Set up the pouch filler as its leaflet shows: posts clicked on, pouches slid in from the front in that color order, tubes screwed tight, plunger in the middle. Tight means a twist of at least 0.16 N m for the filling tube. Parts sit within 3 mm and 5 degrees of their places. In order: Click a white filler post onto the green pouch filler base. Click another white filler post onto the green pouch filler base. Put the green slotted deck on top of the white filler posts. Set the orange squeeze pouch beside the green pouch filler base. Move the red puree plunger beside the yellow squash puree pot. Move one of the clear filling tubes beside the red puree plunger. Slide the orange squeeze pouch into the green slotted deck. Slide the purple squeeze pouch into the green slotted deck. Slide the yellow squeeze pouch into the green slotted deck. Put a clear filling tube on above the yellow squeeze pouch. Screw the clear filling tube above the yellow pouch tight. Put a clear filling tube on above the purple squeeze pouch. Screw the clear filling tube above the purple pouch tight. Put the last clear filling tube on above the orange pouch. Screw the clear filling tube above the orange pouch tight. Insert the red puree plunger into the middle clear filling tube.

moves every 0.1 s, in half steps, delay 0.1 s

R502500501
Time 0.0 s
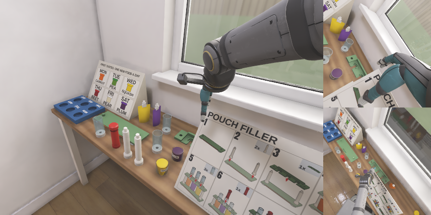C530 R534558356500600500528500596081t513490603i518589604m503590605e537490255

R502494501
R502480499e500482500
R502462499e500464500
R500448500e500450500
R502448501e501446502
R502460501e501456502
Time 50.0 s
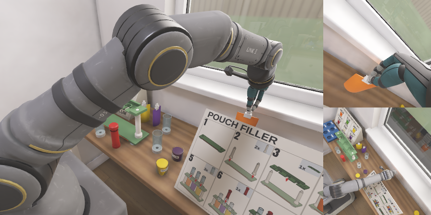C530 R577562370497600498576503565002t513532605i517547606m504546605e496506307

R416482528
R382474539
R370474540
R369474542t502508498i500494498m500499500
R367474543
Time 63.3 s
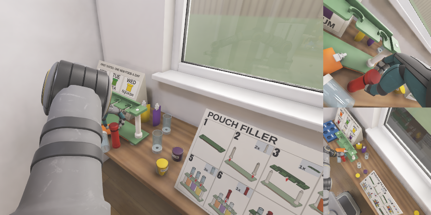C530 R452598386500600500589500546037t513514605i518563605m504563605e468524308

Rt500499500i500501500m500495500
Rt500502500i500499500m500499500
Rt500508499i500495499m500499499
Rt501512498i500493499m500498499
R502498499t500509499i500495499
R506490495t501509499i500494499m500497499
R513480490
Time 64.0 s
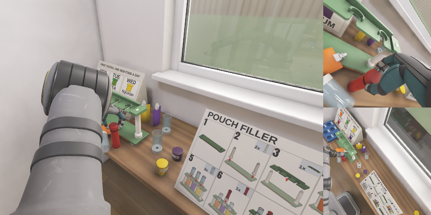C530 R452598386500600500589500546035t513515604i518562605m503562605e468523308

R521454484t501510498
R530434477e534440479
R554432459i499493499
R580444436t500511498i499492499m500496499
R601464418t500513498i499491498
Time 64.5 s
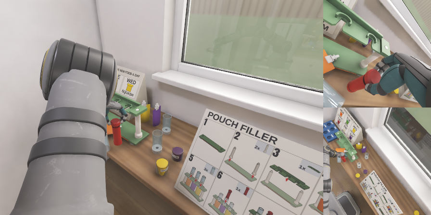C530 R458589382500600500588500547034t513515604i518562605m503562605e475510303

R609480409i500491498m500495499
R612494407
R609508409
R593536424
R567562443
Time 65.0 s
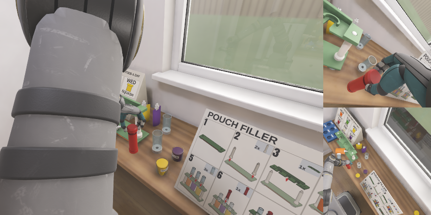C530 R480586364500600501588500547034t512515604i518561605m503561605e485494289

R539556468
R519534485
R508512494
hold
hold
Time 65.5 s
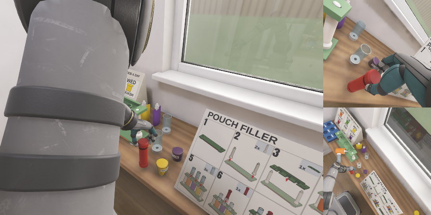C530 R486595358500600500589500546034t512515604i518561605m503561605e486494290

hold
R501508502
R501516502
R503520500
R503518500
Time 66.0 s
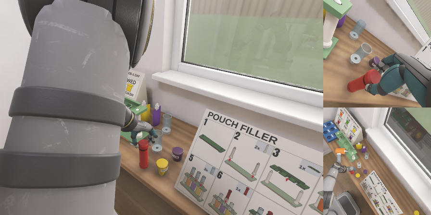C530 R486597358500600500589500546034t512515604i518561605m503561605e486496291

R502512499
hold
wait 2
Rt501510498i499494499m500497499
Rt500504500i500498500m500499500
Rt500499500i500501500m500501500
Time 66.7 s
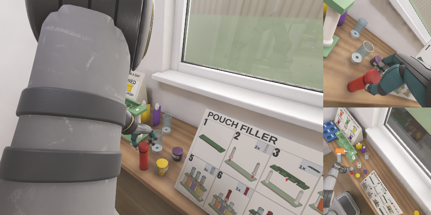C530 R486598358500600500589500546037t512513605i518563605m503562605e486496292

Rt500499500i500501500m500501500
Rt500498500i500502500m500502500
Rt500498500i500502500m500503500
Rt500495500i500506500m500507500
Rt500490500i500511500m500511500
Rt500492500i500510500m500510500
hold
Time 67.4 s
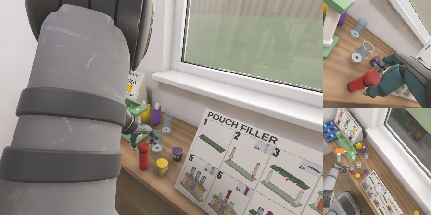C530 R486598358500600500589500546056t512505605i518573606m503573606e486496292

hold
hold
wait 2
R503460500
R497424502
R468424517508502507500e503476470
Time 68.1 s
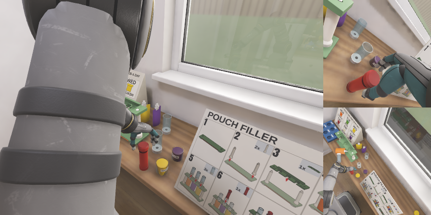C530 R486593358500600500589500546060t512503605i518575605m503575605e486494289

R431456532514504515500
R404496548520506523500
R390524554522506526500
R386540555523506527500
R386548555523506527500
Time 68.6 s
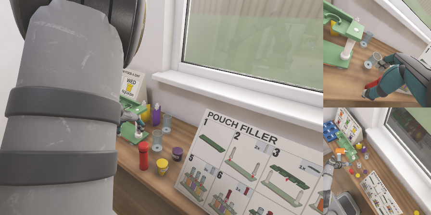C530 R468591368486598513590507543060t512503605i518575605m503575605e482497293

R389552555523506527500
R392560553523506527500
R410576544520504523500
R430588533516504518500e463572544
R459572519
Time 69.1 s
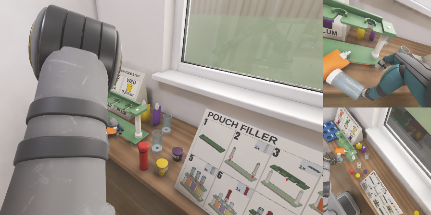C530 R446605379471592527590516541060t512503605i518575605m503575605e474510303

hold
hold
hold
hold
R496516505501500502500
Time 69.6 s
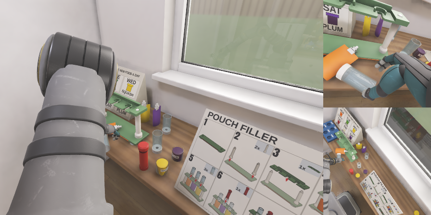C530 R443610380469591529590517541060t512503605i518575605m503575605e472514305

R493530510
R490538513501498502500
R491534512
R492530509
R492528509
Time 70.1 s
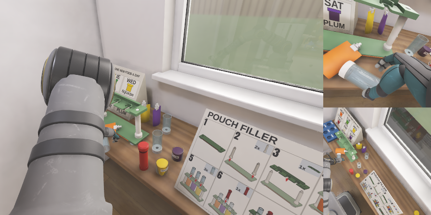C530 R442617382469590530589517542060t512503605i518575605m503575605e470520307

R490528510
R492526509
R495520506
hold
hold
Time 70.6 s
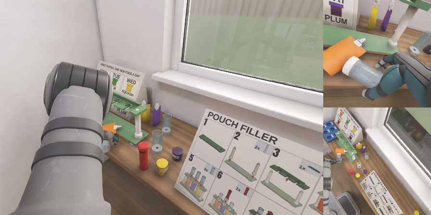C530 R440622384469590530589517542060t512503605i518575605m503575605e468525309

hold
R502498499
hold
Rt500505500i500495500m501495500
hold
Ri500495500m500495500
Rt500504500i500495500m500495500
Rt500504500i500495500m500495500
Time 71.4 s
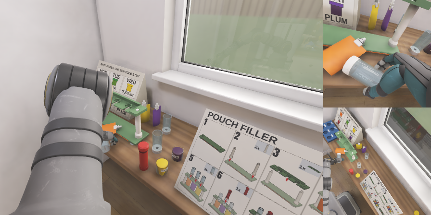C530 R440622384468590530589517542050t512507605i518570605m504570606e468525309

Rt500504500i500495500m500495500
Rt500504500i500495500m500494500
Rt500504500i500495500m500494500
Rt500499500i500501500m500497500
Rt501507499i500496499m500499499
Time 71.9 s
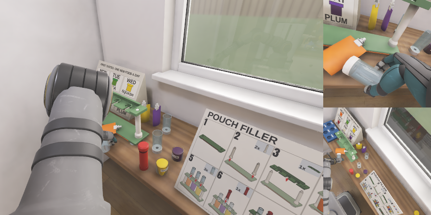C530 R440622384468590530589517542041t513510605i518564606m504563606e468525309

Rt501514498i500492498m500497498
Rt501520497i500488498m500495498
R503492498t501518497
R504478495t501519497i499488498m500493499
R510468493498496491500
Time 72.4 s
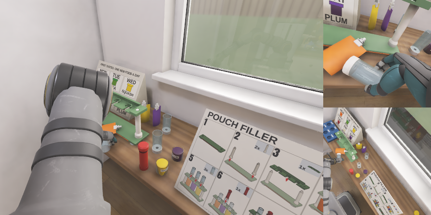C530 R440621384468590530589517542038t513513604i518564605m503563605e468524309

R517462489496490475500
R524462492492482460500
R528466491490478450500
R530470493487476447500
R530472493487474447500
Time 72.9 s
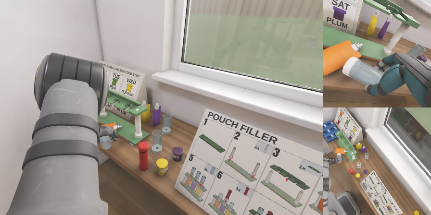C530 R444615382486596523586500550038t513513605i518563605m503563606e466520307

R531474494484474447500
R530476493483474448500
R530480493480474447500
R528482491477474450500
R528484491475474451500
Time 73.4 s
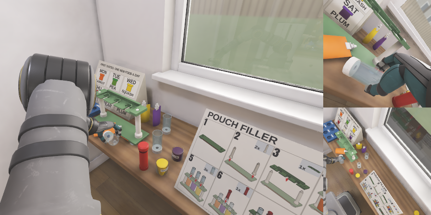C530 R451610380520597512570477567038t513513605i518563605m503563606e462521306

R528486491475476451500
R530490490474476452500
R529494488471476452500e491518504
R529496488469478453500
R527500487466480453500
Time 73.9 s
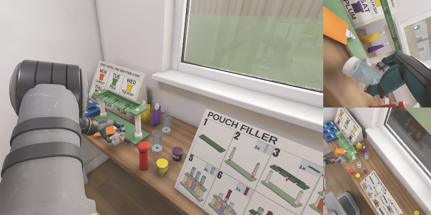C530 R458607377552586500547471583038t513513605i518563605m503563606e460523306

R527500487465480454500
R528504484463482455500
R528504484462484456500
R528506484462484456500
R528506484460486458500
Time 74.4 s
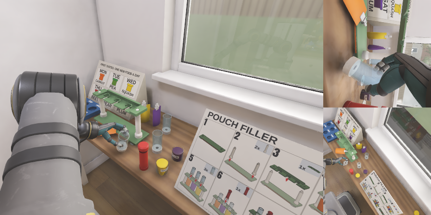C530 R464607374577563489527482595038t513513605i518563605m503563606e457528306

R529506483460488458500
R525506486465492464500
R517504492
R508500497490498490500
hold
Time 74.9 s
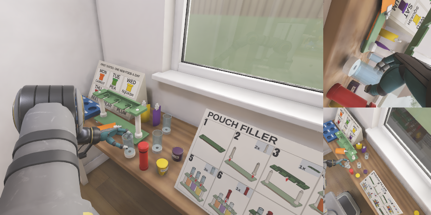C530 R469608371591539483518500598038t513513605i518563605m503563606e456532307

hold
hold
R503510500498500507500
R504518502496500511500
R504522502496500511500
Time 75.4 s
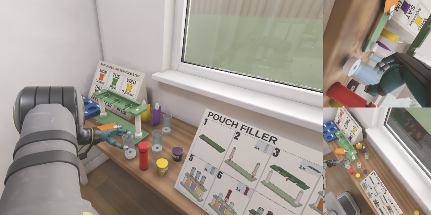C530 R470609371590540483518502598038t513513605i518563605m503563606e456532307

R504518502
R503512500t500518497
hold
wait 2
Rt500509499i500494499m500496499
Rt501500500i501500500m500499500
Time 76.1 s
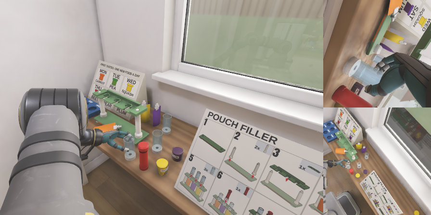C530 R470612372589542482518503598038t512513605i517563605m503563606e457533307

Rt500499500i500501500m500501500
Rt500499500i500502500m500502500
Rt500499500i500502500m500503500
Rt500498500i500503500m500503500
Rt501492500i500508500m500509500
Ri500509500m500510500
